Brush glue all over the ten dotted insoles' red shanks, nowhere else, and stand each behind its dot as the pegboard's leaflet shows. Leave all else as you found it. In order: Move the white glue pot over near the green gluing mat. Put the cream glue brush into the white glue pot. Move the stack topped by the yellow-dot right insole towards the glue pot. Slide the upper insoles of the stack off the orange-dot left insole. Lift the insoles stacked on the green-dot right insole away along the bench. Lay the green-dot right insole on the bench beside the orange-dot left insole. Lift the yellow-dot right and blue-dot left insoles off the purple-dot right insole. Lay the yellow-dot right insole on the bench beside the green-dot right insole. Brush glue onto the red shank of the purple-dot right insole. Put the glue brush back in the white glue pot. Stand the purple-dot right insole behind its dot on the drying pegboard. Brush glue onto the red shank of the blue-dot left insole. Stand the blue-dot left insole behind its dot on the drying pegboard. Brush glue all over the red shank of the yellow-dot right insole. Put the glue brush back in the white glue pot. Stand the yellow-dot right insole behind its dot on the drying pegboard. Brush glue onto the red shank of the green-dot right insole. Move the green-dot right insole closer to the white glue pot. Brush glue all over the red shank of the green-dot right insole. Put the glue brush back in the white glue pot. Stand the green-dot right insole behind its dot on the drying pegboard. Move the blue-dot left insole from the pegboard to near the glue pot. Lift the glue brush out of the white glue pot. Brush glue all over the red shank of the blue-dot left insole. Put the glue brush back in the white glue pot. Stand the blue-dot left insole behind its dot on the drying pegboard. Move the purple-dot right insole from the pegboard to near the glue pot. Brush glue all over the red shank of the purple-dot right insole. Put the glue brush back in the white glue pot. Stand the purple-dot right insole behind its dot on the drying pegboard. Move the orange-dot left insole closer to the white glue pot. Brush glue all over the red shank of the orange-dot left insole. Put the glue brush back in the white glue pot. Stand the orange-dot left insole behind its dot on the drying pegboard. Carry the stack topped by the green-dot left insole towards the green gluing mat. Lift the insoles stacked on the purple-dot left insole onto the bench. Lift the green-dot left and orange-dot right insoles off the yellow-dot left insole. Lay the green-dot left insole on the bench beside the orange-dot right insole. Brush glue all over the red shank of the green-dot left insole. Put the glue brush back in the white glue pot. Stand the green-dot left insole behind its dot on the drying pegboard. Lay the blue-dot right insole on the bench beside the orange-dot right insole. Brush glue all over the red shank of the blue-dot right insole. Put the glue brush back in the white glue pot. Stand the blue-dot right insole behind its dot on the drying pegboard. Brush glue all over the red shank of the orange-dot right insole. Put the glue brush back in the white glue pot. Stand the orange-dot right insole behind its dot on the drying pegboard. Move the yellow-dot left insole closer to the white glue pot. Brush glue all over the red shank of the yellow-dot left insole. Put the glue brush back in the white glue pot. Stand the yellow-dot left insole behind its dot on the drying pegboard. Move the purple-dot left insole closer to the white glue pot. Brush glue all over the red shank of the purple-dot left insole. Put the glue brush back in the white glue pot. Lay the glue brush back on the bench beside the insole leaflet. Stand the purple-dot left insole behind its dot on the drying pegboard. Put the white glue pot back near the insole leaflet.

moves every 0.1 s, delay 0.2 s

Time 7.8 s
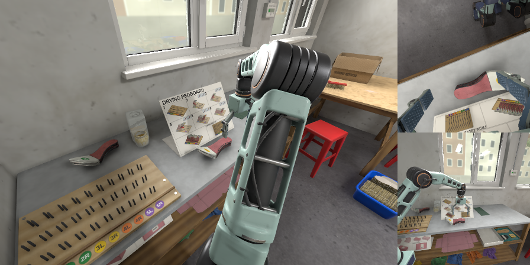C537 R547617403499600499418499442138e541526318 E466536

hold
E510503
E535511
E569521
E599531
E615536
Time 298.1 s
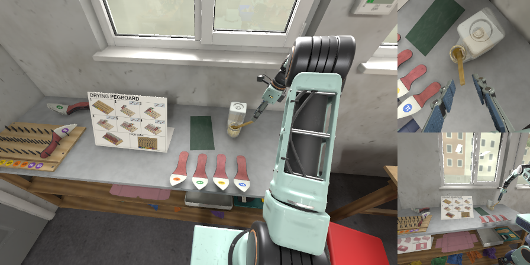C549 R577647402477597507550505586039e561541325 E506549

R497523498
R495521501
R493519503
R495515503
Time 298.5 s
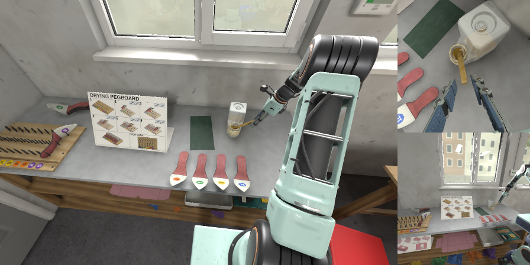C549 R577655400471594516552502585036e567540323 E506549

R498509502
hold
hold
R500499500501500500473
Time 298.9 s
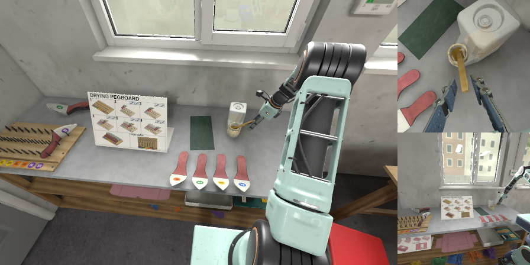C549 R575663401470594516552502586036e567544325 E506549

R500500500
hold
hold
hold
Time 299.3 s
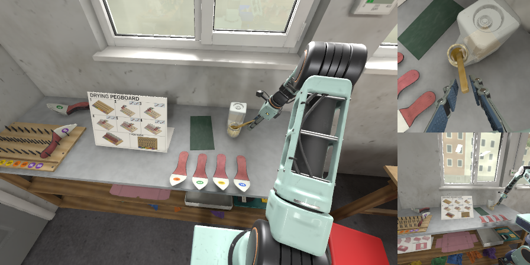C549 R575663401470594517552501586030e567544325 E506549

hold
hold
hold
R504496497
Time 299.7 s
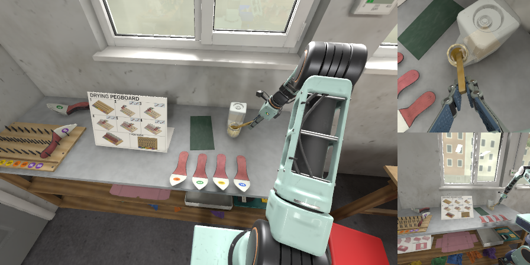C549 R575663401470594517552501585012e567544325 E506549

R507492495499500500500
R505488497498500497500
R499487500496500493500
R492488503494500490500
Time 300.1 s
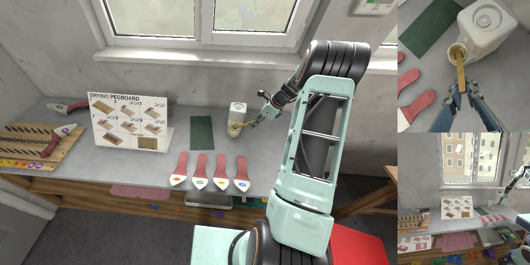C549 R576661400470594517552501585012e567543324 E506549

R490488505493500488500
R489489505493500488500
R488488505493499488500
R488488505493499489500
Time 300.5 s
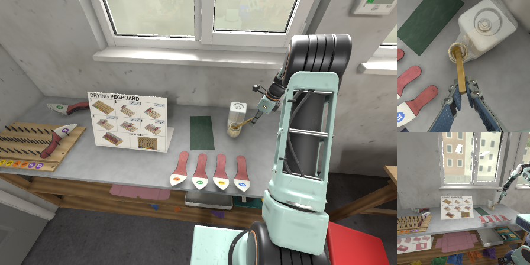C549 R574656401484598509552501585011e557540325 E506549

R489487506493500489500
R490487505493500489500
R490486504494500489500
R492480504495500490500
